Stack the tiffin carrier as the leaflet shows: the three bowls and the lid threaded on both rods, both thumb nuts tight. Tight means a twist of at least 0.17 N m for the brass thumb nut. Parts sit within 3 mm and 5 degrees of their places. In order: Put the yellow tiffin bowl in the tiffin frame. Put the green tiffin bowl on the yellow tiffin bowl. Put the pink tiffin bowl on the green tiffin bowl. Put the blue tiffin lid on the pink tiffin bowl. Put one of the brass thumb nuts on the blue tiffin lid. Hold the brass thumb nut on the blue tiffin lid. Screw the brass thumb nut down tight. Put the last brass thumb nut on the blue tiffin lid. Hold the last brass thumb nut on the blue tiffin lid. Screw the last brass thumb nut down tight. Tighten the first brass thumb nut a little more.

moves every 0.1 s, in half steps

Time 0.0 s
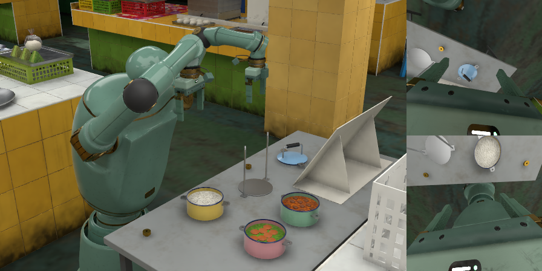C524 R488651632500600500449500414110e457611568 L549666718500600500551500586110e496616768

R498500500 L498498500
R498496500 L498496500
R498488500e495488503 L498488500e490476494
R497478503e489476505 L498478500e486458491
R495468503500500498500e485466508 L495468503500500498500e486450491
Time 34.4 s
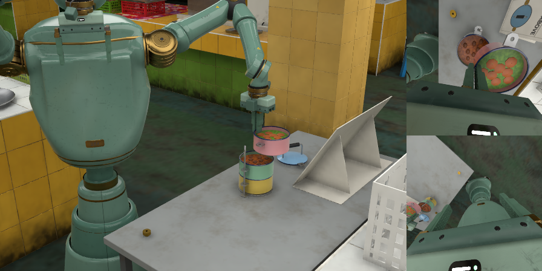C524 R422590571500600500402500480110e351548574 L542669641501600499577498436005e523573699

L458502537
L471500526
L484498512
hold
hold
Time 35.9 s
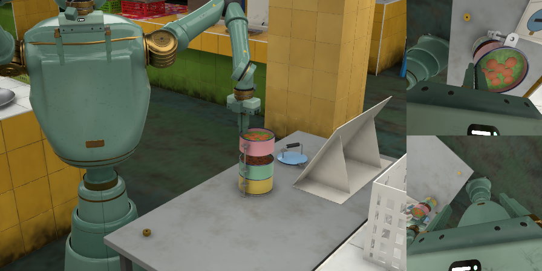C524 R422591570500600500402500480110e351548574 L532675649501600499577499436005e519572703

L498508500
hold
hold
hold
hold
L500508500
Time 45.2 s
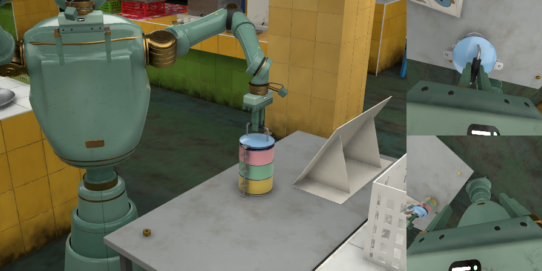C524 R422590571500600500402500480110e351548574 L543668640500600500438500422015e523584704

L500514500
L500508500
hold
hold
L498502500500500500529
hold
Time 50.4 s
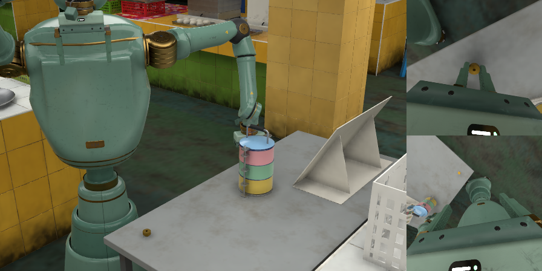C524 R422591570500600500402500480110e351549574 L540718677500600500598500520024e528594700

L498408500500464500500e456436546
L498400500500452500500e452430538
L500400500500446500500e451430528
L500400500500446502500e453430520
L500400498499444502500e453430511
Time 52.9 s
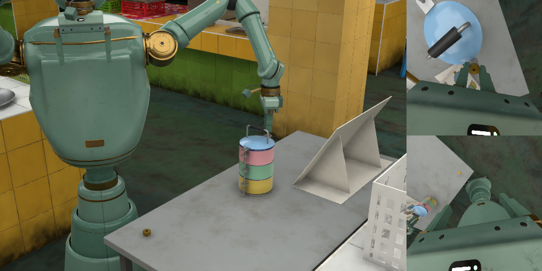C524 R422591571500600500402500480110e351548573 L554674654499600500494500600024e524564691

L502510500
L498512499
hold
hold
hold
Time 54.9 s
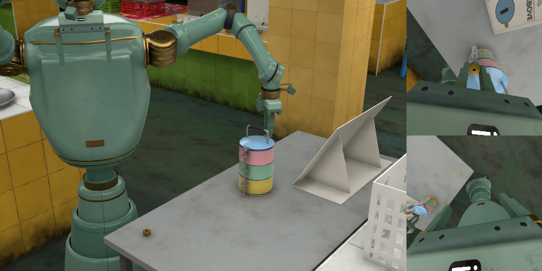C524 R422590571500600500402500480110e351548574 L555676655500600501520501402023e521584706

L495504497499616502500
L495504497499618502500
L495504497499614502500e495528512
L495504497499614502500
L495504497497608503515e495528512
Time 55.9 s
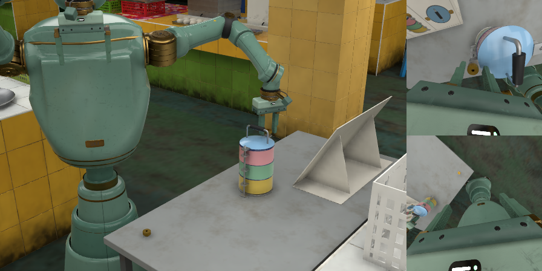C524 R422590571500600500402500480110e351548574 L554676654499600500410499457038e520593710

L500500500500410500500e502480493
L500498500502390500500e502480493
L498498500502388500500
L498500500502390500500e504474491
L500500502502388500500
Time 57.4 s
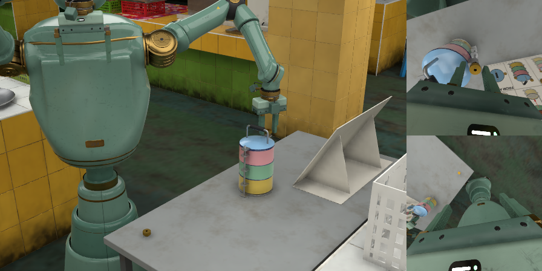C524 R422591570500600500402500480110e351548574 L554676654499600501593500538038e524574698

L500500500500390500500
L499500502500388500500
L500498500500388500500e503478477
L500498500502388500500
L498500500502388500500
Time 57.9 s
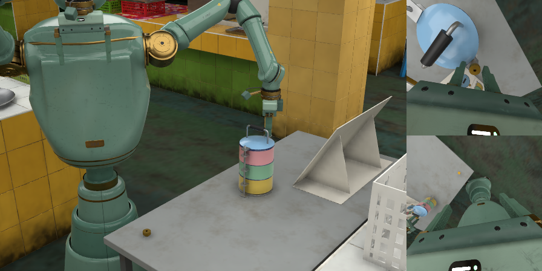C524 R422590571500600500402500480110e351548574 L554676654499600501500499600038e525567691

L498500500500388500500
L500498500500390500500e503478470
L500498502500390498500
L500498502501388498500
L500498500500390500500
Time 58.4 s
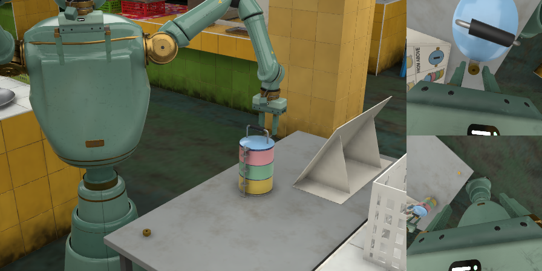C524 R422590571500600500402500480110e351548574 L554676654499600500412499547038e526560680

L500498498500390500500
L500500500500398500500
L499500502500436500500
hold
L500498500
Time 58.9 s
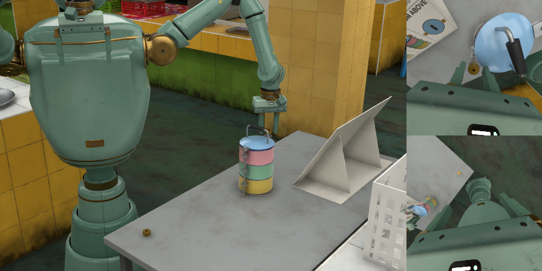C524 R422590570500600500402500480110e351548574 L554676654499600500401499488038e527557672

hold
L500500500500500500462
hold
hold
hold
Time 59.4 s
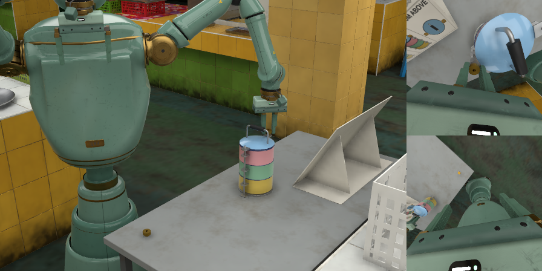C524 R422590571500600500402500480110e351548574 L554676654499600500401499488023e527557672

L498498500500508500500
L498498500500550500500
L498500500500592500500
L498500500498608500500
L499500502498612500500
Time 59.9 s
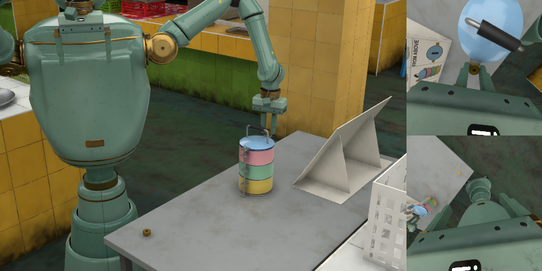C524 R422590571500600500402500480110e351548574 L554676654499600500416499555023e526560679

L499500502498614500500
L500500500500614502500
L500500500500614502500e496530542
L500500500498614500500
L500500500498612500500
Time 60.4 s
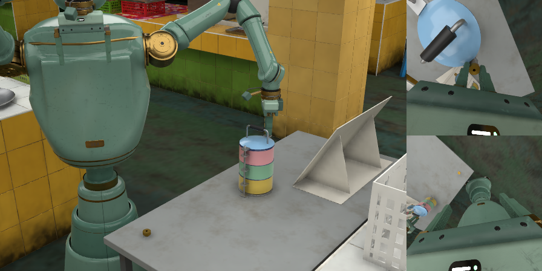C524 R422590571500600500402500480110e351548574 L554676655499600500511500599023e525567691

L500500498498612500500
L498500499498614500500
L498500499498612500500e495528530
L498500499498610500500
L498500499498614500500
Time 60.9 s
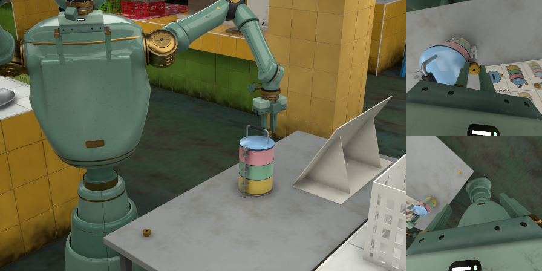C524 R422590571500600500402500480110e351548574 L554676655500600501589500546023e524573698

L498500499499614502500e495526522
L498500499499612502500
L497500497498614500500
L497500497498614500500e496526517
L497500497499614502500
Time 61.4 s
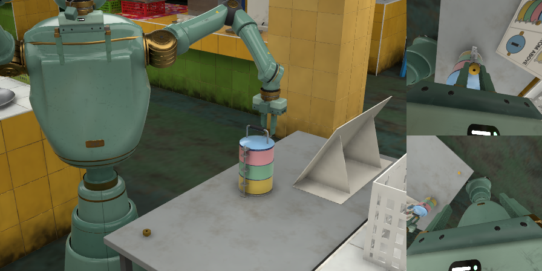C524 R422590571500600500402500480110e351548574 L555676655500600501582500442023e522580704

L497500497499612502500e496530517
L497500497499612502500
L495500497499614502500
L495500497499614502500e493522514
L495500497499612502500
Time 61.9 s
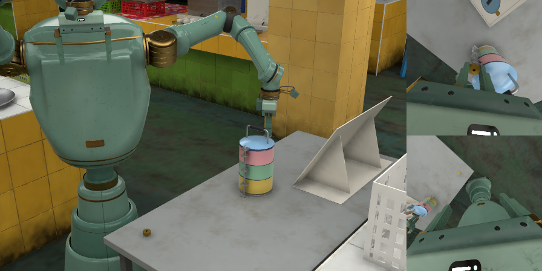C524 R422591571500600500402500480110e351548574 L555676655500600501475501403023e521587708

L495500497499612502500e495526512
L495500497499604502516
L495500497499564502500
L498500500
L500500502498502500500
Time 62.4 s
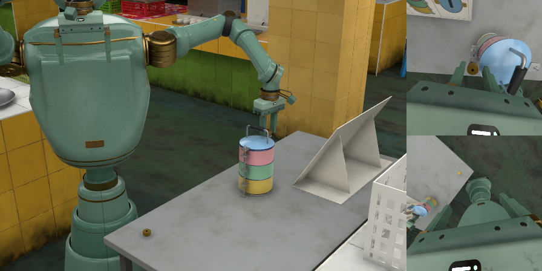C524 R422590570500600500402500480110e351548574 L554677654499600500424500435039e520591709

L500500502498492500500
L500498500500452500500e501494498
L500498500502408500500
L498500500502390500500e506480490
L498500500500386500500
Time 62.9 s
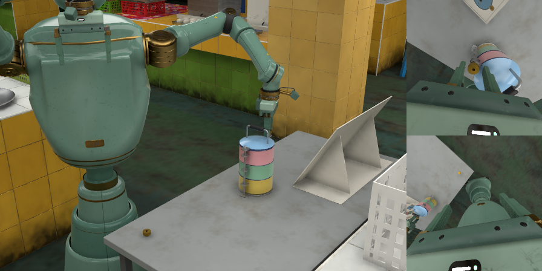C524 R422590570500600500402500480110e351548574 L554677654499600500482500402039e521588708

L500498500500388500500
L500498500502388500500e505476486
L500500500502386500500
L500500500500388500500
L500498502500388500500e504476485
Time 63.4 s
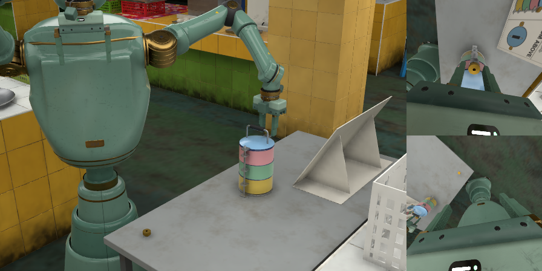C524 R422590570500600500402500480110e351548574 L554677654499600500579500439039e522581704

L500498500502388500500e505482486
L498500500502390500500
L498500500500390500500
L498498500500388500500e504478483
L500498502502388500500
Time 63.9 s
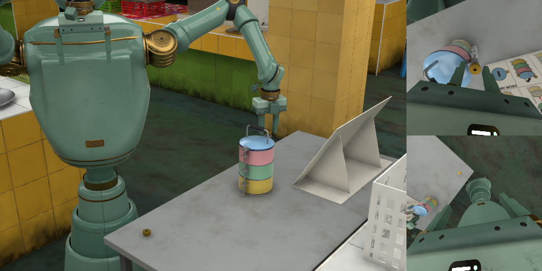C524 R422590570500600500402500480110e351548574 L554677654499600500591501541039e523574699

L500500502502388500500
L500498500500386500500e503478479
L500498500500388500500
L500498500500388500500
L499500502502388500500
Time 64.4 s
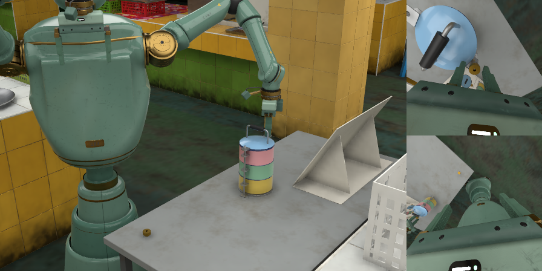C524 R422590571500600500402500480110e351548574 L554677654499600500517500599039e525568692

L499500502502388500500e503478470
L500498500500388500500
L500498500500388498500
L500498500500388498500
L500498500500388500500
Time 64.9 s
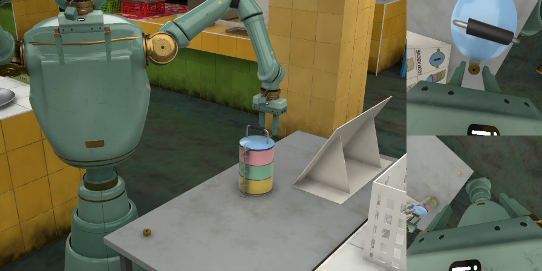C524 R422590571500600500402500480110e351548574 L554677655499600500414499551039e526561682

L500498500500390500500
L500500500500388500500
L500500500500388500500
L500498502502396500500
L500498500502436500500
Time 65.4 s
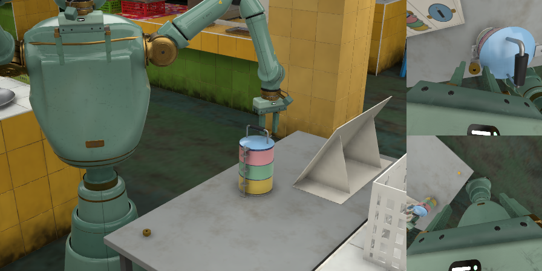C524 R422591570500600500402500480110e351548574 L554677655499600501411499454039e527556669

L498500500500480500500
hold
hold
L500498500500502500461
hold
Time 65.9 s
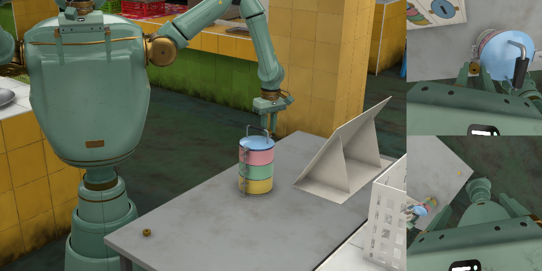C524 R422591570500600500402500480110e351548574 L554677655499600500413499451024e527556668

hold
hold
L500498500500508500500
L500500500500548500500
L498500500498590500500
L498500500498606500500
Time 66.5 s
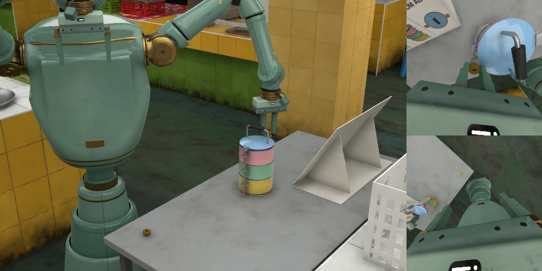C524 R422591570500600500402500480110e351548574 L554677655499600500401499486024e527557672

L498500500498608500500
L496500501498610500500
L496500501498612500500e497526554
L496500501499610502500
L496500501499610502500
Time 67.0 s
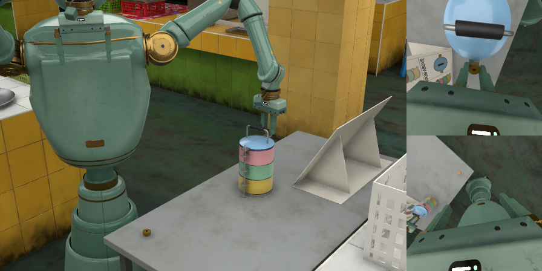C524 R422590571500600500402500480110e351548574 L554677655499600500439499579024e526563685

L496500501499610502500
L496500499500608502500
L496500499500608500500e496528534
L498500499498612500500
L498500499499610502500
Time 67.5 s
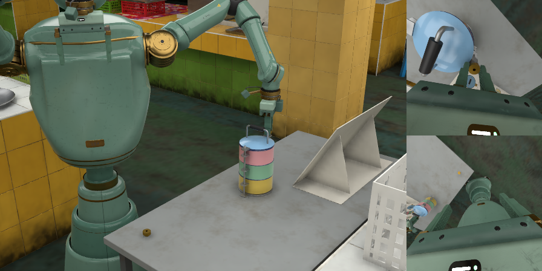C524 R422590571500600500402500480110e351548574 L554677655500600501540500592024e524570695

L498500499499610502500
L498500499499610502500e495526524
L498500499498610500500
L498500499498610500500
L498500499499610502500e495526522
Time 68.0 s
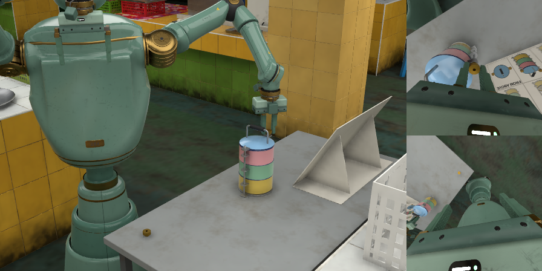C524 R422590571500600500402500480110e351548574 L554677655500600501600500509024e523576700

L498500499499608502500
L498500499499608502500
L498500499499610502500e494526518
L498500499499610502500
L498500499499610502500
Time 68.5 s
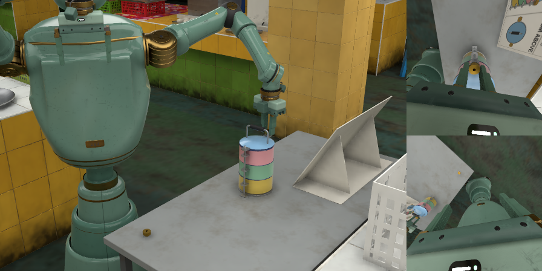C524 R422591571500600500402500480110e351548574 L554677655500600501556501417024e522583705

L498500499498610500500e495524514
L497500497498610500500
L497500497499610502500e495526514
L497500497499612502500
L497500497499604502515
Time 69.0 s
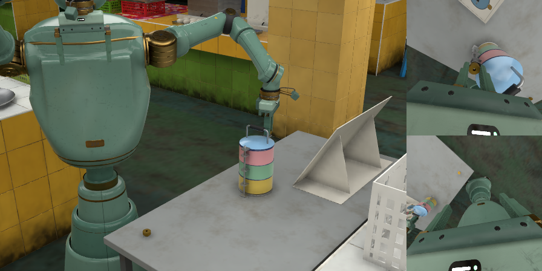C524 R422590571500600500402500480110e351548574 L554677655500600501455501411024e520589709

L497500497496562501500e496518507
L500500498498520500500
hold
L500500502500492500500
L498500500500452500500
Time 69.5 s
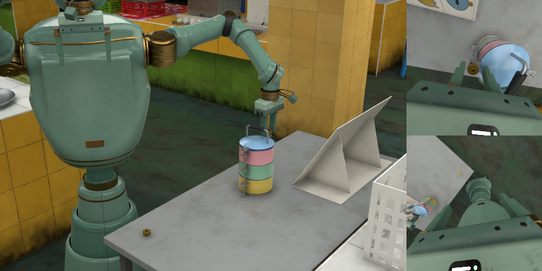C524 R422590571500600500402500480110e351548574 L554677654499600500434500425039e520591709

L498498500500408500500e502480493
L498498500500390500500
L500500502502388500500e505478488
L500500502502388500500
L500498500500388500500e505476486
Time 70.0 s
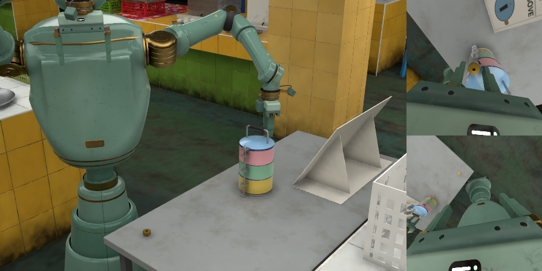C524 R422590571500600500402500480110e351548574 L554677654499600500526500404039e521584706

L498498500500386500500
L498500500502386500500e505480486
L500500500502388500500
L500500500500388500500
L500498500500388500500e504478485
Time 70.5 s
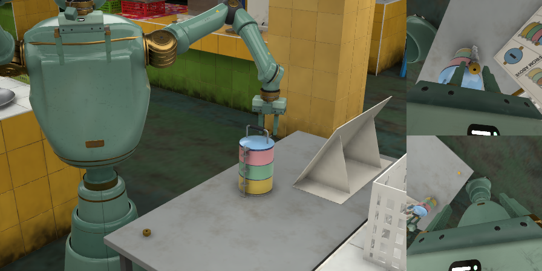C524 R422591571500600500402500480110e351548574 L554677654499600500598501480039e523578702

L500498500502388500500
L499500502502388500500
L499500502500386500500e504480481
L500498500500386500500
L500498500500386500500
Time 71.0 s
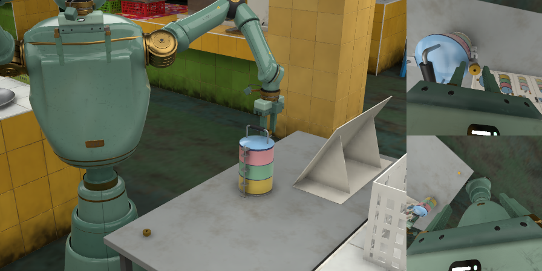C524 R422591570500600500402500480110e351548574 L554677654499600500564500577039e524571696

L498498500502388500500e505478476
L500498500502388500500
L500500500500386500500
L499500502500388500500
L500498500500390498500
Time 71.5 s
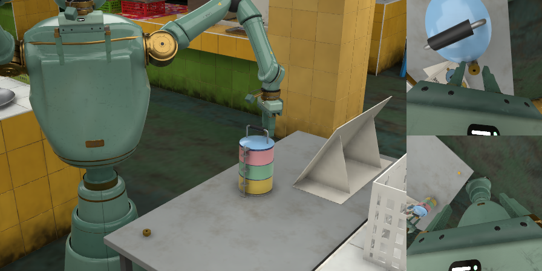C524 R422591571500600500402500480110e351548574 L554677655499600500460499592039e526565688

L500498500501390498500e502478467
L498498500500388500500
L498498500500388500500
L500498502500388500500
L500500500500388500500
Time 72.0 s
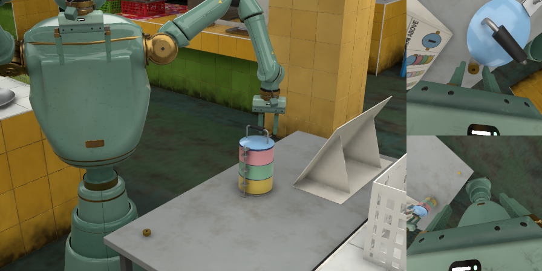C524 R422590571500600500402500480110e351548574 L554677655499600500402499519039e526559677

L500500500500388500500
L500498502502394500500
L500498500502436500500
L500500500500482500500
hold
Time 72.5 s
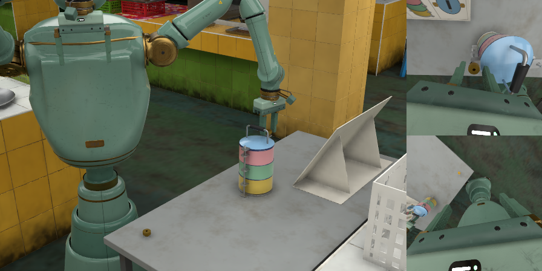C524 R422591570500600500402500480110e351548574 L554677655499600500420499440039e527556668

hold
L498498500500500500461
hold
hold
hold
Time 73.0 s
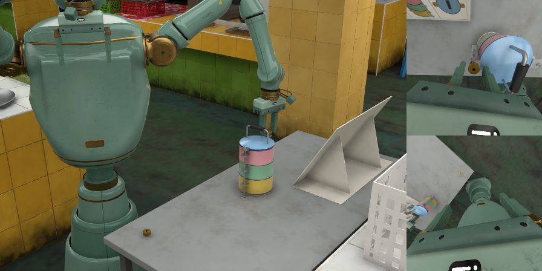C524 R422591570500600500402500480110e351548574 L554677655499600500420499440039e527556668

hold
hold
L498500500500510500500
L498500500500550500500
L498500500498592500500
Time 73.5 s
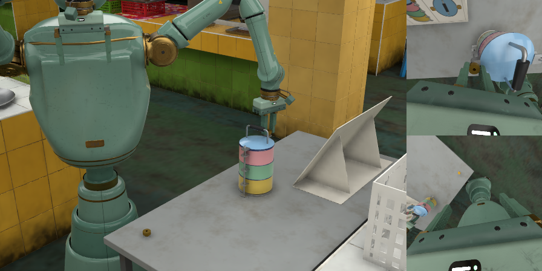C524 R422591570500600500402500480110e351548574 L554677655499600500416499447023e527557670

L498500500498610500500
L496500501498612500500
L496500501498614500500
L496500501499612502500
L496500501499612502500
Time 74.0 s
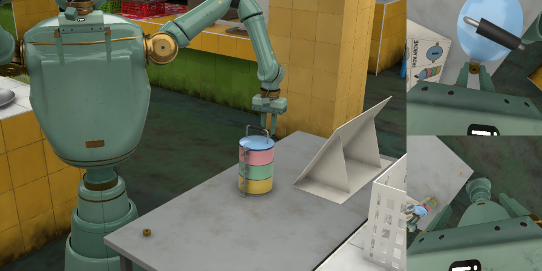C524 R422591570500600500402500480110e351548574 L554677655499600500417499556023e526561682

L496502499498612500500
L498502499500614500500
L498502499500614502500
L498502499499614502500e495530538
L498502499499614502500
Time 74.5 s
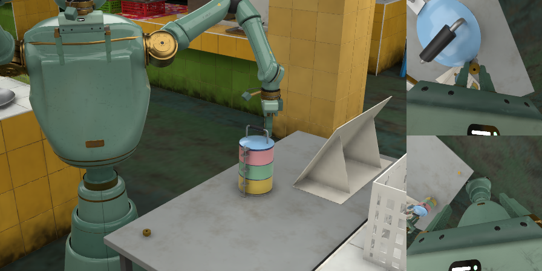C524 R422590571500600500402500480110e351548574 L554677655499600501500499600023e525568693

L498502499499612502500
L498502499498612500500e496526528
L498502499498614500500
L498502499499614502500e495528524
L498502499499612502500
